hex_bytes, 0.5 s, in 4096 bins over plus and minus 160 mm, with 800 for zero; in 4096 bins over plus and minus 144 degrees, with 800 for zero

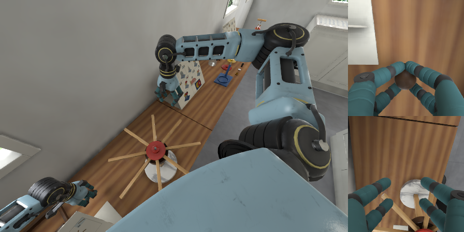R -22 397 381, 0 100 0, 88 0 -47, 42, tips 18 -29 131, 19 29 131, -19 29 131, -19 -29 131. L -400 661 22, 0 100 1, -82 0 58, 0, tips 19 6 130, 19 -9 130, -19 -14 131, -19 12 131. Base. Camera 738, 0 81 58, 100 0 0

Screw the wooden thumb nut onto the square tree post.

8008008008008008009E78008008008008008008008008008008008005787F824D801804791FFF7FF7F47F98008217E78008277ED8007E17E8800800800
